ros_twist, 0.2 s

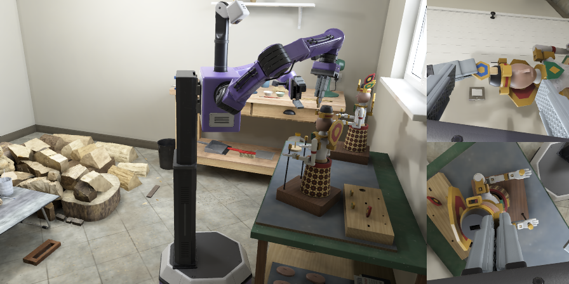R 415 -291 479, -18 -18 -97, -69 72 0, 7. L 385 -164 446, -4 -99 -15, 10 15 -98, 94. Base. Camera -114 -1582 750, 8 94 -34, 100 -8 3

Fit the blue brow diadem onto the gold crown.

right_twist: {linear: {x: 0.001, y: -0.003, z: -0.013}, angular: {x: 0.00, y: 0.00, z: 0.00}}
right_gripper: {position: 0.000}
left_twist: {linear: {x: 0.000, y: 0.000, z: 0.000}, angular: {x: 0.00, y: 0.00, z: 0.00}}
left_gripper: {position: 0.094}
cmd_vel: {linear: {x: 0.000, y: 0.000}, angular: {z: 0.00}}
